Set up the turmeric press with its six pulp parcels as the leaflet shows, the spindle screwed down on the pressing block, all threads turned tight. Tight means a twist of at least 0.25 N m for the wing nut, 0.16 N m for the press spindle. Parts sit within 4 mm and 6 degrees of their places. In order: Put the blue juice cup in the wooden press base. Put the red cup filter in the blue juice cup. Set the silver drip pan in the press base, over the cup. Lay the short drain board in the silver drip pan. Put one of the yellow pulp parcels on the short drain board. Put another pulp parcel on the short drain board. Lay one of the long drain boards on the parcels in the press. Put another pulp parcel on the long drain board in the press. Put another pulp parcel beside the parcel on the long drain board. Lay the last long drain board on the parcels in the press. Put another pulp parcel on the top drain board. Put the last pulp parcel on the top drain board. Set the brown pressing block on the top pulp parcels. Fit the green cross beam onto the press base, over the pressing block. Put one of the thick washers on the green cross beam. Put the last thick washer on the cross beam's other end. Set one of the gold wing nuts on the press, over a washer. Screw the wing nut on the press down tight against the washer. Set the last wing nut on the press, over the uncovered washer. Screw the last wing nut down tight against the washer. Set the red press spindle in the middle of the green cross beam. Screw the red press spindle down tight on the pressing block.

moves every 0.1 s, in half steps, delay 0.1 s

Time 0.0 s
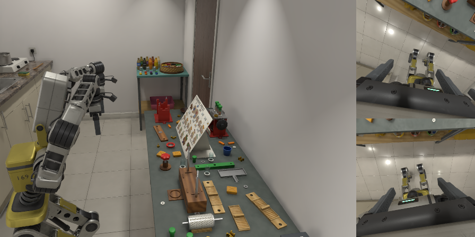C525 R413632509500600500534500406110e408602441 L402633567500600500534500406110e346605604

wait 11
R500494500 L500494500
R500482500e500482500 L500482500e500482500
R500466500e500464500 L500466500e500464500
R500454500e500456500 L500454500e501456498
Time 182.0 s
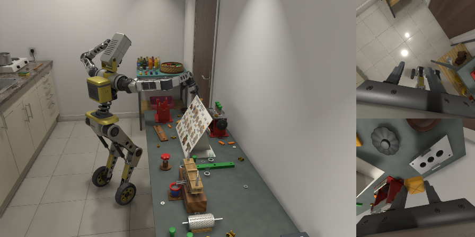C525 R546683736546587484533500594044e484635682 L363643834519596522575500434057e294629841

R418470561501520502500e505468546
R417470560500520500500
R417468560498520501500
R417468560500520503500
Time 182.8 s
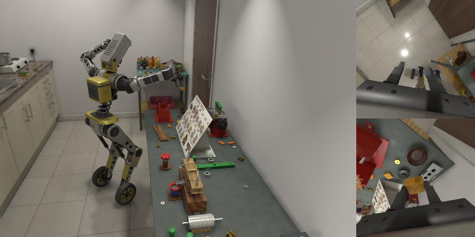C525 R510669762539588471560499580044e485621706 L363643834519596522575500434057e294629841

R418468558501520502500e462442573
R421468558500520500500e458450571
R428470552500518500500e459460565
R439476543500514500500e458464552
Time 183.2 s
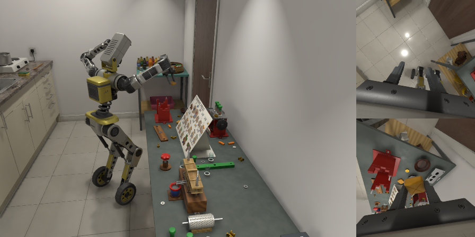C525 R491662775534588465572500569044e477609722 L363643834519596522575500434057e294629841

R457482530501510502500e469476538
R475490520501506502500
R488496511
hold
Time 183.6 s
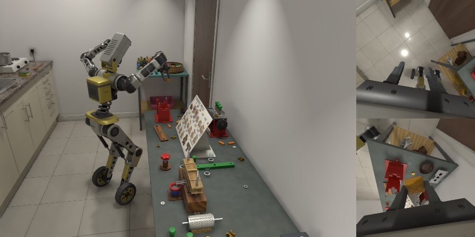C525 R481658783530588463578500563044e470603731 L363643834519596522575500434057e294629841

R500500500500500500500
hold
B500500501
B500500506
B500500515
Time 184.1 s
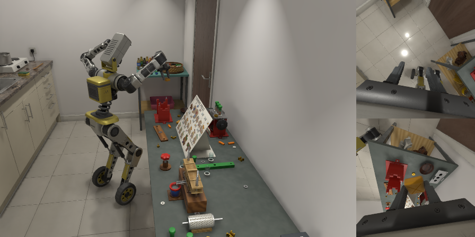C525 R481658783530588463577500563044e470603732 L362643834519596522576500435057e293629841

B500500525
R498498501 B500500535
L497500500 B500500545
B500500554
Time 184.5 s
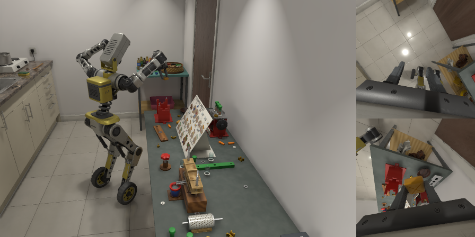C525 R475658795534588466570500571044e469603743 L352643833517596524582500443057e282629833

R498500501 B500500561
B500500566
B500500571
B500500575
